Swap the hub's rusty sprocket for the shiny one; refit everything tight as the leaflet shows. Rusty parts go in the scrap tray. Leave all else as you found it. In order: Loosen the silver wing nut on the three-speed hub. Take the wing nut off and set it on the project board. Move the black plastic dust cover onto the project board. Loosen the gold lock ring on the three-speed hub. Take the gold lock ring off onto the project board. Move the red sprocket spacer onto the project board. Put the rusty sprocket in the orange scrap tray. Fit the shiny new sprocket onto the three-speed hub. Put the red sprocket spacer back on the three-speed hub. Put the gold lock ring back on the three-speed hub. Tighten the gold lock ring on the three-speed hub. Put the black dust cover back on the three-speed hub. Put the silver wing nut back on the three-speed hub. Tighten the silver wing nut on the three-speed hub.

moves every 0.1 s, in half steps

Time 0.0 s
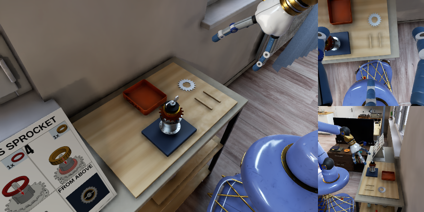C549 R560580381467586538594527520142t500418647i571541647m429541647e634523296

hold
R494500500499500499500t500506500i495497500m505497500
R484502499496498499500t500512500i490494500m510494500
R484502499496498499500t500511500i490494500m510494500
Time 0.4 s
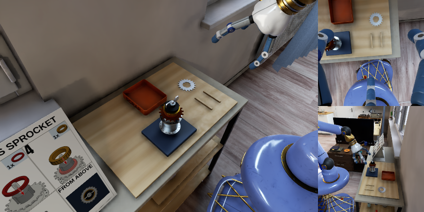C549 R558581381467587536594527520129t500427647i563536647m437536647e633522298

R493502499t500509499i491495499m509495499
R499500499t500506500i491495500m509495500
Rt500505500i490495500m510495500
Rt500506500i490494500m510494500
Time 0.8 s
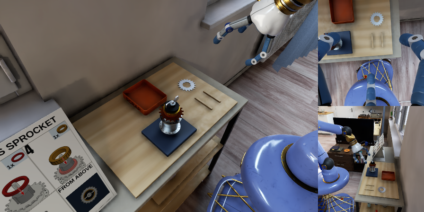C549 R558581381467588536594527520106t500436647i551530647m449530647e632522298

Rt500507500i490494500m510494500
Rt500508500i490494500m510494500
Rt500508500i490494500m510494500
Rt500508500i490494500m510494500
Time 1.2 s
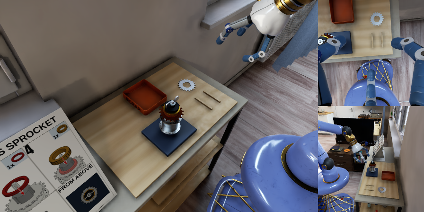C549 R558581381467588536594527520081t500446647i539523647m461523647e633522298

R496500499497500500500t500508500i490494500m510494500
R480502498493498499500t500508500i489494500m511494500
R459508494487496493500t500511500i490494500m510494500e476486543
R435514488481496491500t500512500i495497500m505497500e460480566
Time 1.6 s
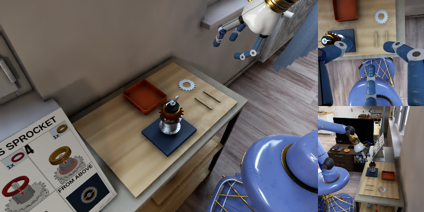C549 R551582380470591529595525520054t500458647i527516647m473516647e630520303

R415522480476494488500t500512500i496498500m504498500e439480580
R401530468474494484500t500509500i499499500m501499500e419486583
R394538458475494480500t500504499i492495498m508495498e402496578
R394546447478494477500t500501500i499500500m501500500
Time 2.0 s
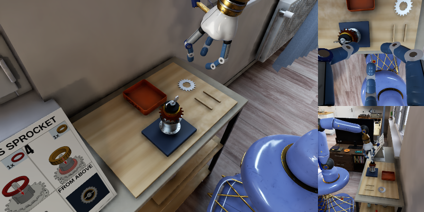C549 R530589372483598510597515520040t500468646i523513646m477513646e612517321

R403550439481494477500t500502499i498499499m502499499
R419548440487494479500t500509498i493496497m507496497e402518531
R438540447491496483500t500503500i502501500m498501500e418520514
R459530459494498489500
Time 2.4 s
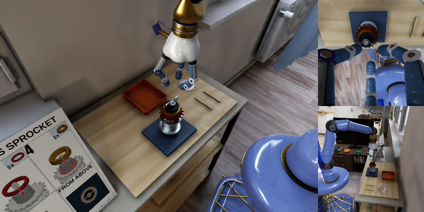C549 R514599360498600501597501522034t500473646i521512645m479512645e591521329

R481516479497498494500
hold
hold
hold
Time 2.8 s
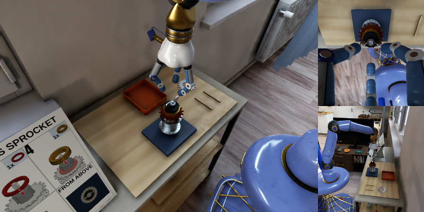C549 R513600358500600500597500523041t500471646i524514646m476514646e587522329

R500500500
hold
R501514499
R503532497
R504544496
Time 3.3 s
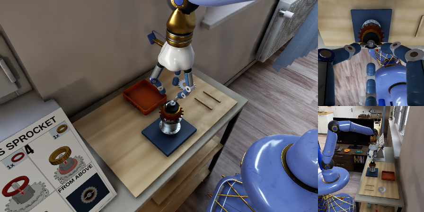C549 R513604358500600500597500523041t500471646i524514646m476514646e587522329

R504548496500498500500
R504544498
R501540499
R500530500
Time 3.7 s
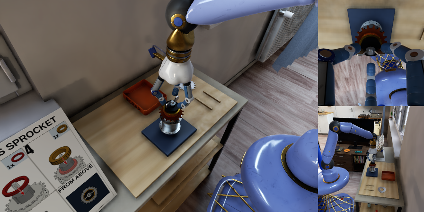C549 R514613357500600500597500524041t500471646i524514646m476514646e585523330

R500520500
hold
R500502500
Rt500501500i499500500m501500500
Rt500504500i497498500m503498500
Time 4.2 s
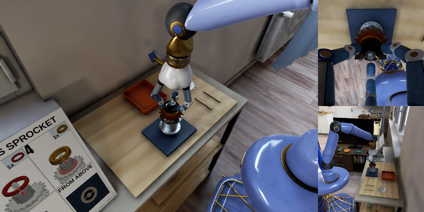C549 R514616357500600500597500524041t500471646i524514646m476514646e584523330

hold
Rt500504500i497498500m503498500
Rt500504500i497498500m503498500
Rt500504500i497498500m503498500
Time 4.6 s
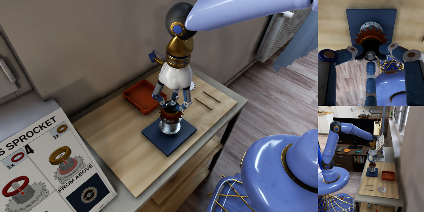C549 R514616357500600500597500524032t500477646i521512646m479512646e584523330

Rt500504500i497498500m503498500
Rt500504500i497498500m503498500
Rt500504500i496498500m504498500
Rt500499500
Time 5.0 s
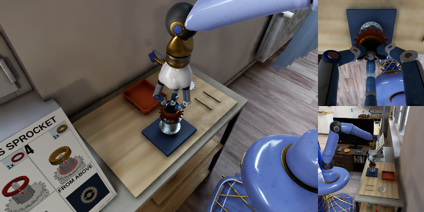C549 R514616357500600500597500524023t500481647i517510646m483510646e584523330

Ri496498500m504498500
Ri496498500m504498500
Ri496498500
Ri495498500m499500500
Ri494497499m499500500
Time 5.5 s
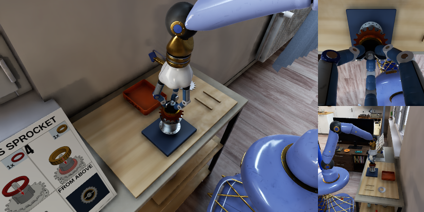C549 R514616357500600500597500524020t500479646i515508648m485508647e584523330

Ri493497499
Ri493497499
Ri493497499
Rt500501500i495498498m503499499
Rt500504498i491496495m507497497
Rt500508497i487494493m511494495
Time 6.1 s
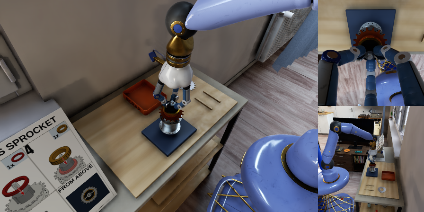C549 R514616357500600500597500524016t500481646i513506648m486508646e584523330

Rt500508497i486493492m511494494
hold
Rt500505498
hold
Ri486494493
hold
Rt500506497i485494492m510493494
R500500497500482500500t500509496i481492489m514491492
R500500497500458500500m515491491
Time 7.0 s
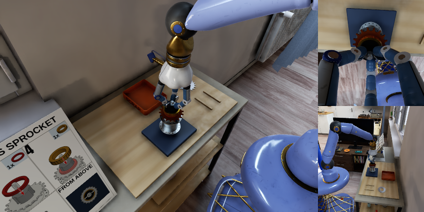C549 R514616358500600501594500533014t500483645i511506647m487507646e584523330

R500500497500446500500i482491489
R500500497500444500500
R500500497500444500500
R500500497500444500500t500509496
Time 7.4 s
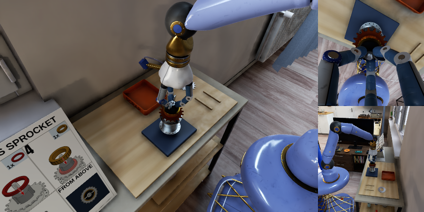C549 R513616358500600500573500568014t500483645i511506647m487507646e585523331

R501500496500444500500
R501500496500442500500
R501500496500426500500
R503500497500406500500
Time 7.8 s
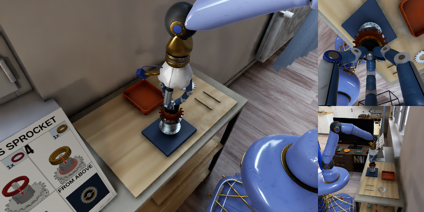C549 R513616357500600500530500595014t500483645i511506647m487507646e585523332

R503500497500396500500
R503500497500394500500
R504500498500392500500
R504500498500392500500
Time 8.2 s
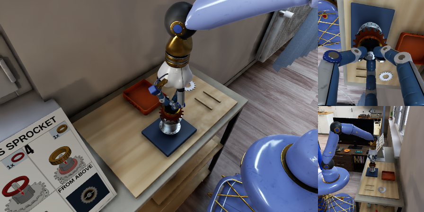C549 R513616357500600500453500588014t500483645i511506647m487508646e586523334

R504500498500394500500
R506500500500394500500
R506500500503392500500i483489489
R504500501503392500500
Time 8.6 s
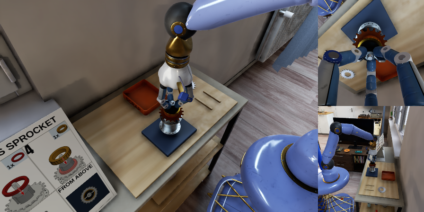C549 R513616357500600500404499527014t500484645i511506647m487508646e586524336

R504500501500394500500
R506500503500394500500
R504500504500392500500
R504500504503392500500
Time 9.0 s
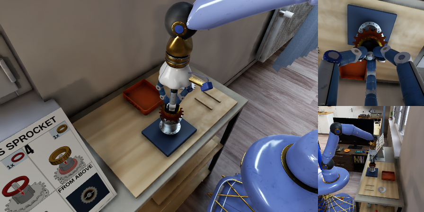C549 R513616357500600499413500450014t500484645i511506647m487508646e587524338

R504500504501394501500
R502500504500394500500
R502500504500392500500
R502500504501392501500e506504520
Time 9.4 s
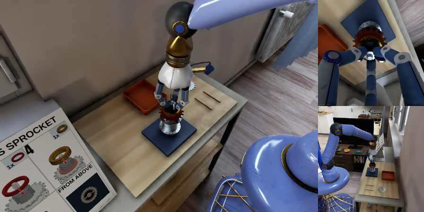C549 R514616357500600499476499403014t500484645i511506647m487508646e588524341

R502500504501394501500
R500500503501394501500
R500500503501392501500
R500500503501392501500
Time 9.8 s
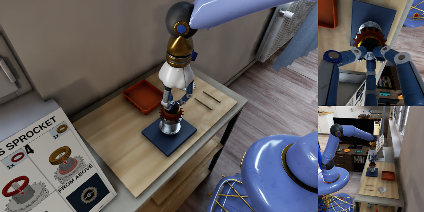C549 R514616357500600500553499415014t500483645i511506647m487508646e589525345

R499500501501394501500
R499498501501398501500
R499498501501430501500
R499500501500472500500m516492491
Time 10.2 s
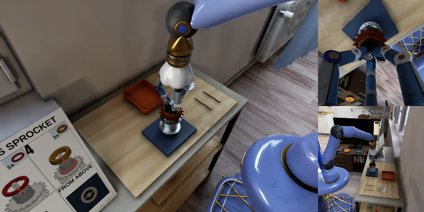C549 R514616357500600500592500461014t500483645i511506647m487508646e590526349

hold
hold
Rt500505497i490493494m510495495
R499500499499504501500t500501499i498499499m502499499
R499500499499506501500t500499500i501500500m499500500
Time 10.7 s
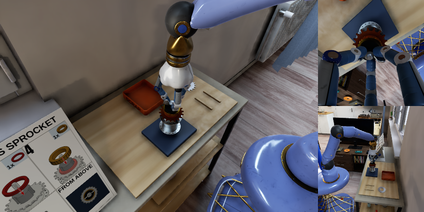C549 R514616357500600500592500461015t500483645i512506647m486508646e590526349

R499500499500508500500t500499500i501501500m499501500
R499500499500510500500t500498500i501501499m499501499
R500500500500514500500t500497500i501501499m498501499
R500500500500524500500t500491501i508505499m492503500
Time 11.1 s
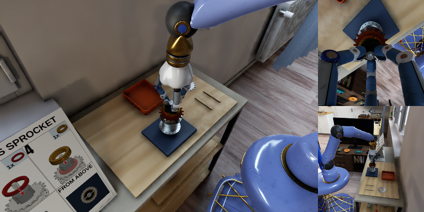C549 R514616357500600500589500454020t500480645i514507647m485510646e590526348

R500500500500538500500t500486501i516511499m488506501
R501498499500566500500t500483501i523514499m485508501
R500498500499592499500i521514498m488507500
R500500500499604499500t500494500i509505500
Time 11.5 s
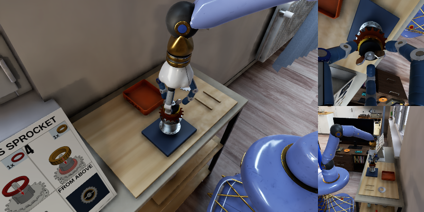C549 R514616357500600500558500418059t500463646i535520646m470517647e589525345

R500500500499606499500t500499500i499500501
R500500500499606499500i495497501m499501500
R500500500499606499500
R500500500499606499500
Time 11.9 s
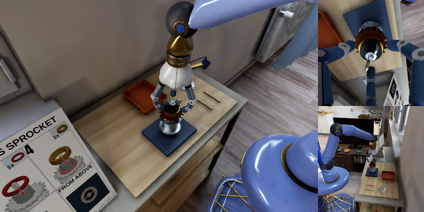C549 R514616357500600499481499402061t500462646i534520646m467519646e588524342

R500498500499608499500
R500500500500608497500
R500500500500606497500
R500500500500606500500
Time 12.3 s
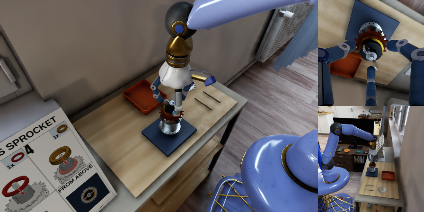C549 R514616357501600500415500447061t500462646i533520646m467519646e587524339

R500500500500606500500
R500500500499606499500
R500500500499606499500
R500500500500606500500
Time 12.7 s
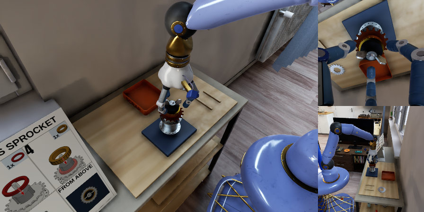C549 R514616357500600500403500524061t500462646i533520646m467519646e586524336

R500498500500606500500
R500498500499608499500
R500500500499608499500
R500500500500606500500
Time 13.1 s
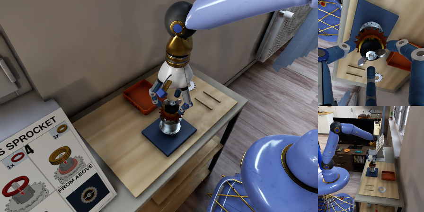C549 R514616357501600500451501587061t500462646i533520646m467519646e585524334

R500500500500606500500
R500500500500606500500
R500500500500606500500
R500498500500606500500e501498499
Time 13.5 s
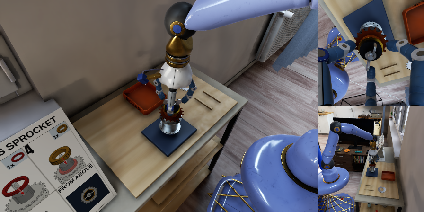C549 R514616357500600500529500596061t500462646i533520646m467519646e585523332

R500498500499606499500
R501500501499608499500
R501500499500600500500
R501500499500562500500
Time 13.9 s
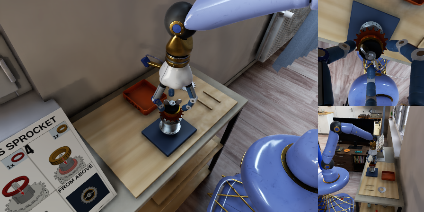C549 R514616357500600500589500546061t500462646i533520646m467519646e584523331

hold
R499500501
hold
Rt500502500i498499500m502499500
Rt500504500i496498500m504498500
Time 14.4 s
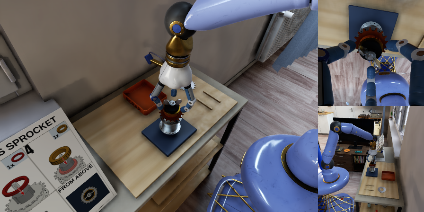C549 R514616357500600500592500538060t500462646i533519646m467519646e584523330

R500498497500496500500t500504500i496498500m504498500
Rt500504500i496498500m504498500
R500500500500496500500t500504500i496498500m503498500
R500500500500494500500t500504500i497498500m503498500
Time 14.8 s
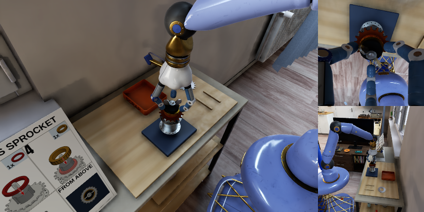C549 R514616357500600500591500540049t500468646i528517646m472517646e584523330

R500500500500494500500t500504500i497498500m503498500
R500498500500496500500t500504500i497498500m503498500
R500500500500496500500t500504500i497498500m503498500
R500500500500494500500t500504500i497498500m503498500
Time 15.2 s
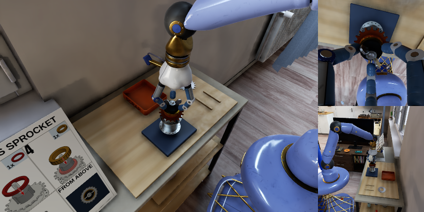C549 R513616357500600500590500544040t500473646i525515646m476514646e584523331

R500500500500490500500t500504500i497498500m503498500
R500500500500486500500t500504500i497498500m503498500
R500500500501478501500t500504500i497498500m503498500
R500498500501444501500t500504500i497498500m503498500
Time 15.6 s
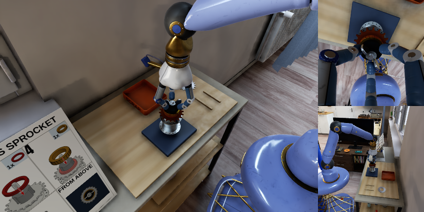C549 R513616357500600500584500554031t500478646i521512646m479512646e584523331

R501498499500410500500t500504500i497498500m503498500
R501500501500396500500t500504500i496498500m503498500
R500500503500392500500t500504500i496498500m505499500
R499500501501392501500t500504500i496498500
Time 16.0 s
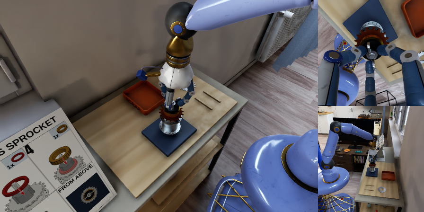C549 R514616357501600500526500597023t500483646i517510646m480509647e585523332

R499500501500392503500t500504500i496498500m506499500
R500498500500392500500t500499500i496498500m506499499
R499498501500392500500i501500500m507499499
R497500500501392501500m507498499
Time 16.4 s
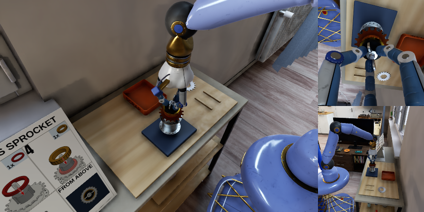C549 R514616357500600500447500585020t500483646i515509647m482508647e586523334

R500500500501392501500m507499499
R499500499500392500500m508498499
R499500499500392500500m508499499
R499500499500392500500m508498499
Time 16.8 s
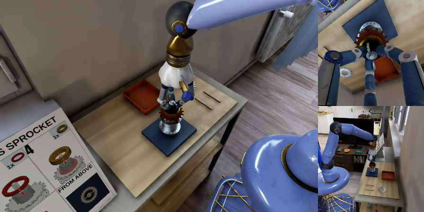C549 R514616357500600500402500520019t500483646i516509647m485505648e587523336

R500500497500392500500m509498498
R500500497501392501500t500502499i497498498m508499496
R501500496501392501500t500505498i493496497m512497494
R501500496500392500500t500508497i489494495m516495492
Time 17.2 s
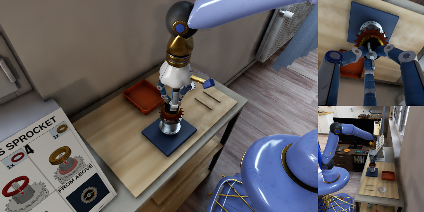C549 R513616357500600500419500442016t500484646i515509646m485504648e587524338

R501500496500392500500t500507497m517495491
R501498496500392500500m517496492e506504520
R503498497500390500500
R503498497500392500500m517498492
